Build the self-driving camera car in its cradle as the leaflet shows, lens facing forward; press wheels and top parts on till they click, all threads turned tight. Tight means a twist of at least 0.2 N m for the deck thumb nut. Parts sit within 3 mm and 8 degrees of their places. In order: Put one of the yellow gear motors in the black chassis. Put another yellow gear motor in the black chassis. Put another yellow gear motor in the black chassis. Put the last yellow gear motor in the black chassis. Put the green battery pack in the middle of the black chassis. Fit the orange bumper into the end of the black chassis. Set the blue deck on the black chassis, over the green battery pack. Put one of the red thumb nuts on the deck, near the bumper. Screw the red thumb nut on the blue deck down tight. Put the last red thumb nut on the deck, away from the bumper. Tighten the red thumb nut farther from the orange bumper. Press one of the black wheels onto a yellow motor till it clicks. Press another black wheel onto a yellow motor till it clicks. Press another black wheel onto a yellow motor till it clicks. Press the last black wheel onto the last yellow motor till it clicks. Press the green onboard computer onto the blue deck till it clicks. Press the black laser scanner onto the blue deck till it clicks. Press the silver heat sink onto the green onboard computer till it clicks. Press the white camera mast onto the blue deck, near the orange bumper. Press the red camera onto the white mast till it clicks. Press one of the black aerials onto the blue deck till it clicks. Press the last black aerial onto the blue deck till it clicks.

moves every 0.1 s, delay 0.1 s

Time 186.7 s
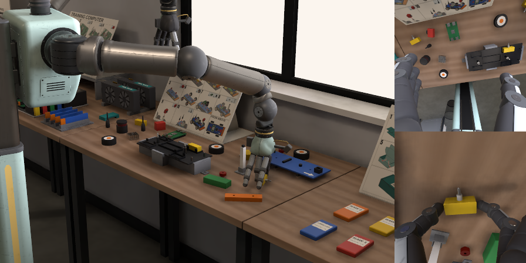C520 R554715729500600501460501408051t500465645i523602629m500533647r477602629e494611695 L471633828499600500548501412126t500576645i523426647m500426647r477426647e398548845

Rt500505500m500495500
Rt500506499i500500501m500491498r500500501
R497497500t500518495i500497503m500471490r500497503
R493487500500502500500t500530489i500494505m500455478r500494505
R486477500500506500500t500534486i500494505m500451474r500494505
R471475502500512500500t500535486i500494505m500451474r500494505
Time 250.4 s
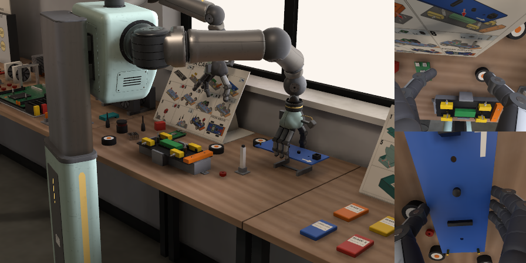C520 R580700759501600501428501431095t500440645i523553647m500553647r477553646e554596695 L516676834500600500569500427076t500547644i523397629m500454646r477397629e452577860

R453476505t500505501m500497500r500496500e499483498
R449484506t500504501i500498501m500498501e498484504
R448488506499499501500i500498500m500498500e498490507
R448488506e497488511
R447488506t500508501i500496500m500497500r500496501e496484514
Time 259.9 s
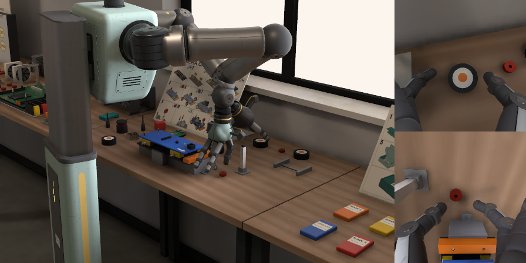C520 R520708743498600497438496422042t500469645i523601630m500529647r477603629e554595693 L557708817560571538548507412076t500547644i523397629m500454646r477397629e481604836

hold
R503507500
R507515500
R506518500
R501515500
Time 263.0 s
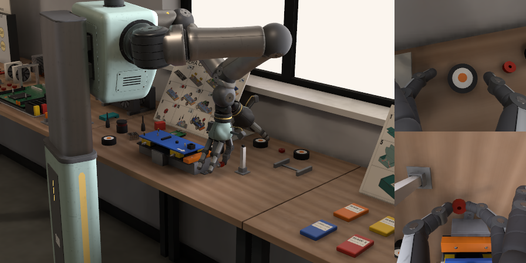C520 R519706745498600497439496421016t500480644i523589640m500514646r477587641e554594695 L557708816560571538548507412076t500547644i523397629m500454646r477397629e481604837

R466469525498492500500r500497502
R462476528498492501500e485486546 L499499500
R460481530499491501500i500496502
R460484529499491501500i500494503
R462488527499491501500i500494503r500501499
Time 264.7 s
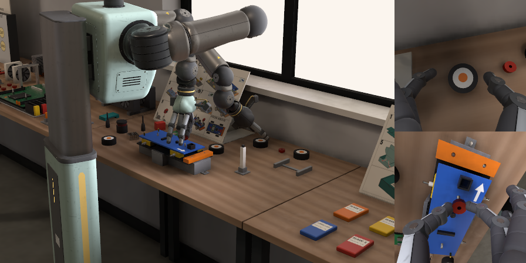C520 R488693767497600493460493409016t500480644i523578645m500514646r477578645e540587730 L556708817560571538548507412076t500547644i523397629m500454646r477397629e481605837

hold
R499504499
R499509499501500499500
R500511499
R500510499
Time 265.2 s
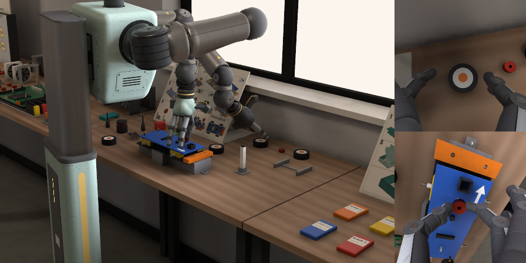C520 R488695767498600494460494409016t500480644i523578645m500514646r477577645e540588730 L556708817560571538548507412076t500547644i523397629m500454646r477397629e481605837

R499506499
hold
hold
R499500499500521500500
R499500499500542500500e506509491
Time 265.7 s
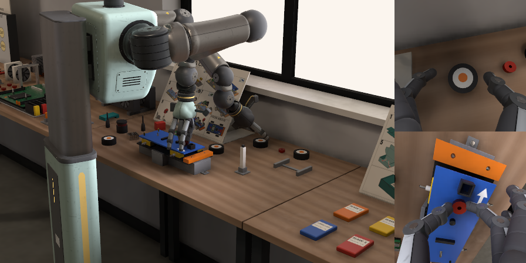C520 R489697767498600494456494410016t500481644i523578645m500515646r477577645e540590731 L556708817560571538548507412076t500547644i523397629m500454646r477397629e481605837

R499500499500549500500
R498500500500550500500
R498501500500550500500
R498500500500546500500
R499500500500529500500
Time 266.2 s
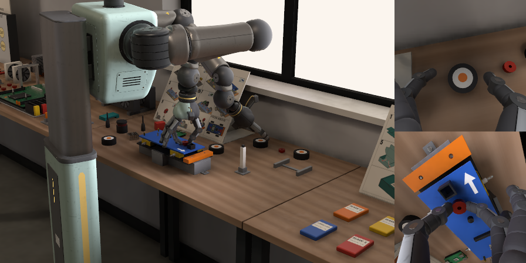C520 R488698767494600499402494480016t500481644i523578645m500514646r477577645e543597726 L557708817560571538548507412076t500547644i523397629m500454646r477397629e481605837

hold
R499500500500502500500
hold
hold
Rt500524489m500464479
R499500500500501500500t500508497m500486495
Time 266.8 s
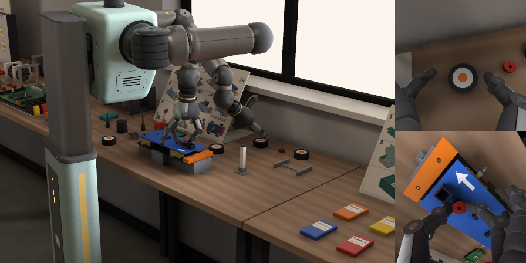C520 R488697767494600500400494497016t500481644i523578645m500515646r477577645e544598724 L557708817560571538548507412076t500547644i523397629m500454646r477397629e481605837

Rt500499500m500500501
R499500499500499500500m500500499
R499500499500499500500m500500499
R499499500500501500500t500499500m500500499
R499496500500500499500t500498500m500502500
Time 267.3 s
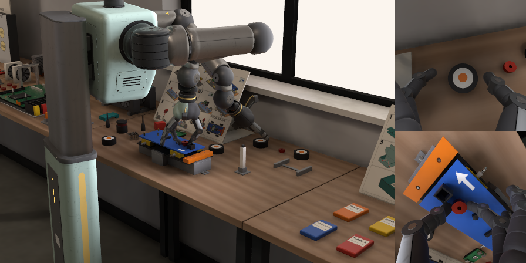C520 R488698767494600499400494498021t500478644i523578645m500517646r477577645e544599724 L557708817560571538548507412076t500547644i523397629m500454646r477397629e481605837

R499493500500499497500t500494500i500508496m500507500r500508496e497490506
R499490499500499496500t500493500i500514492m500508500r500514492e494483509
R499489499500500496500t500496501i500514492m500505500r500514492e496482507
R499492499t500499501i500513492r500513491e496490504
R500497499500500499500t500501501i500509493r500511492
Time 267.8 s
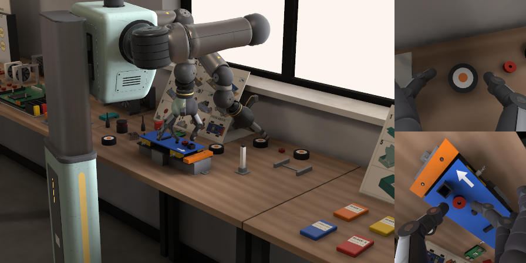C520 R488693767500600500400500497034t500472644i523591638m500524646r477591638e542593728 L556708817560571538548507412076t500547644i523397629m500454646r477397629e481604837

Rt500502500i500509493r500509494
R500499500
R499499500500496500500m500499500r500504497
R499499499501478500500t500505500m500496500
R499499499501458500500i500501499r500501499
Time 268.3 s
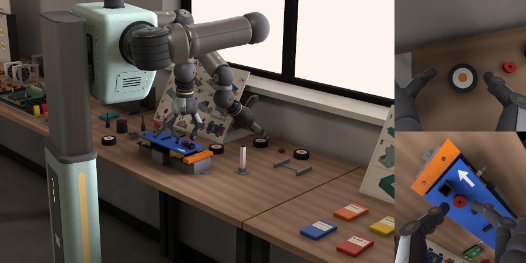C520 R488693767500600500400500491032t500474645i523602630m500524646r477602629e542591728 L557708817560571538548507412076t500547644i523397629m500454646r477397629e481605837

R499499499500448500500m500496500e497489503
R499500499500447500500t500505500m500496500
R500500499500448500500m500496500
R500499499500448500500t500505500m500496500
R500499499501447500500t500504500m500496500e497488501
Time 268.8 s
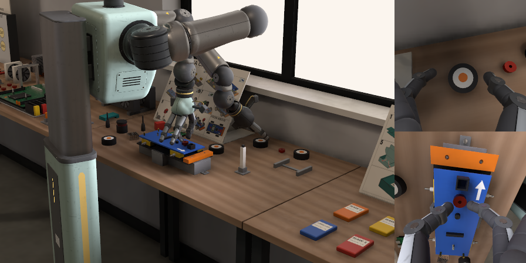C520 R489693767500600499451500413020t500480645i523603629m500518646r477603629e540587729 L556708817560571538548507412076t500547644i523397629m500454646r477397629e481605837

R500500499501446500500t500504500m500496500
R499500499500447500500t500504500m500496500
R499499499500447500500t500504500m500496500
R500499499500447501500t500504500m500496500e495487502
R500499499500447501500t500504500m500496500
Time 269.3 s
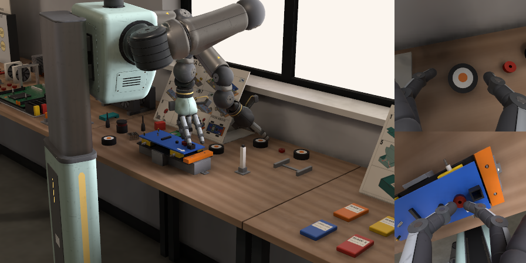C520 R489693767500600500548500412008t500486645i523603629m500512646r477603629e538581731 L556708817560571538548507412076t500547644i523397629m500454646r477397629e481605837

R499499500501447500500t500504500m500496500
R499499500501447500500t500504500m500496500
R499499500500447500500t500504500m500496500
R500499500500447500500t500504500m500496500e494488503
R500500499500447500500t500503499i500498502m500495498r500498501
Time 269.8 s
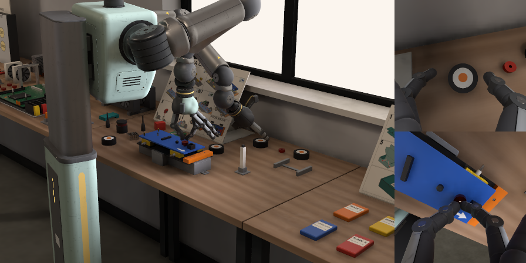C520 R489693768500600500600500494000t500491645i523603629m500507647r477603629e535574733 L557708817560571538548507412076t500547644i523397629m500454646r477397629e481605837

R499500499500451500500t500504498i500495504m500493497r500495505
R499499499500470501500i500494505m500494498r500494505
Rt500503499i500494505r500494505
R499500499500499500500t500503499i500495504m500495498r500494504
R499500499i500494504r500495503
